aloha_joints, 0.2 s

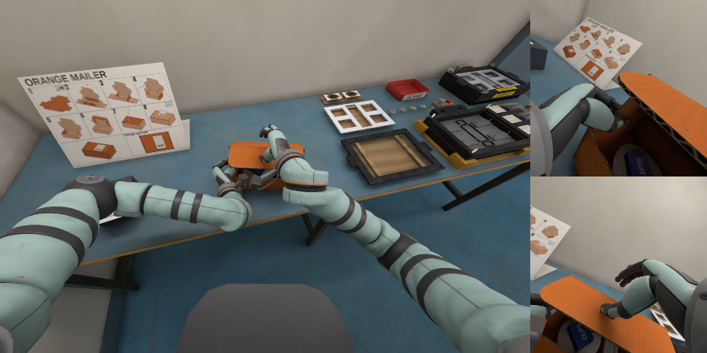R joints 41 20 -41 126 16 -92 93, 499 7 195, 50 40 -77, 85 -5 53, 47, tips 14 12 104, 18 72 105, 3 72 105. L joints 66 38 -90 110 114 133 -37, 534 107 93, 90 -34 -26, -36 -93 -1, 0, tips 13 -33 104, 18 -43 106, 3 -43 105. Torso joints 205. Base. Head 0 46. Camera 158 1 554, 56 0 -83, 0 -100 0
[1.146, 0.656, -1.574, 1.924, 1.991, 2.319, -0.647, 0.00, 0.013, -0.033, 0.104, 0.018, -0.043, 0.106, 0.003, -0.043, 0.105, 0.710, 0.347, -0.709, 2.204, 0.278, -1.597, 1.627, 0.58, 0.014, 0.012, 0.104, 0.018, 0.072, 0.105, 0.003, 0.072, 0.105, 0.205, 0.000, 0.000, 0.000, 0.002, 0.799]

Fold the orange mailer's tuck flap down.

[1.142, 0.659, -1.570, 1.925, 2.023, 2.284, -0.629, 0.00, 0.018, -0.067, 0.084, 0.015, -0.018, 0.091, 0.005, -0.030, 0.098, 0.698, 0.393, -0.777, 2.173, 0.153, -1.490, 1.670, 0.68, 0.011, 0.002, 0.104, 0.017, 0.071, 0.105, 0.003, 0.071, 0.105, 0.204, 0.000, 0.000, 0.001, 0.003, 0.798]
